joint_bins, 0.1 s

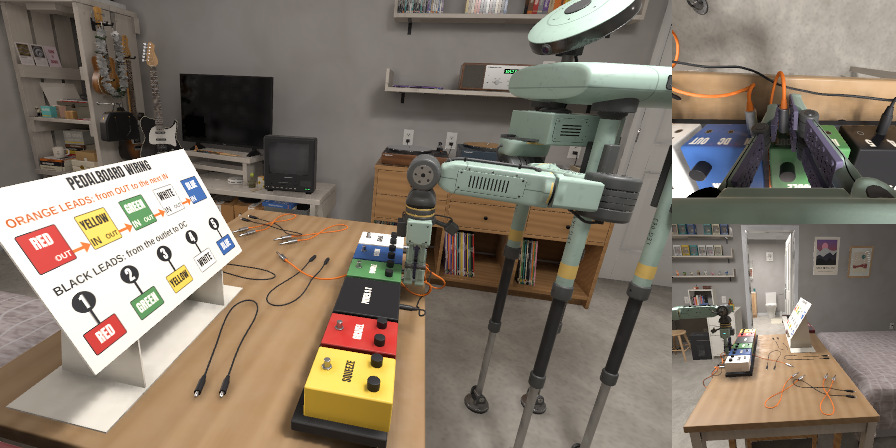R joints -92 94 85 112 -96 -94 -4, 590 269 822, -3 0 -100, 27 96 -1, 12. Torso joints 601. Base. Camera 851 1036 1216, -9 -94 -33, -100 8 5

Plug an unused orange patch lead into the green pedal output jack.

128 128 128 128 128 128 128 1 128 128 128 128
